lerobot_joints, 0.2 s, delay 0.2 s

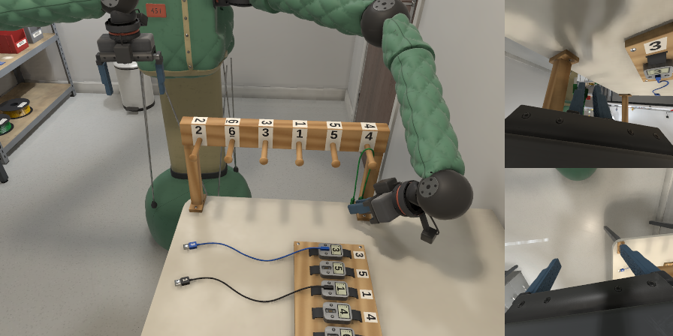R joints 93 33 -81 117 -84 98 -96, 641 -19 1038, 0 0 -100, 0 100 0, 110. L joints 91 43 -115 52 140 -107 -140, 855 474 845, -59 -47 -66, 58 -81 5, 16. Torso joints 602. Camera 1476 223 1419, -80 3 -60, 4 100 -1
{"right_j1.pos": 92.6, "right_j2.pos": 33.3, "right_j3.pos": -81.3, "right_j4.pos": 116.9, "right_j5.pos": -83.9, "right_j6.pos": 98.0, "right_j7.pos": -95.8, "right_grip.pos": 100, "left_j1.pos": 91.1, "left_j2.pos": 42.8, "left_j3.pos": -115.4, "left_j4.pos": 51.8, "left_j5.pos": 139.9, "left_j6.pos": -107.1, "left_j7.pos": -140.3, "left_grip.pos": 15, "t1.pos": 601.7}

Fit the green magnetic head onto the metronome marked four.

{"right_j1.pos": 92.6, "right_j2.pos": 33.3, "right_j3.pos": -81.3, "right_j4.pos": 116.9, "right_j5.pos": -83.9, "right_j6.pos": 98.0, "right_j7.pos": -95.8, "right_grip.pos": 100, "left_j1.pos": 90.9, "left_j2.pos": 43.1, "left_j3.pos": -115.1, "left_j4.pos": 52.3, "left_j5.pos": 140.2, "left_j6.pos": -107.3, "left_j7.pos": -140.0, "left_grip.pos": 15, "t1.pos": 601.7}
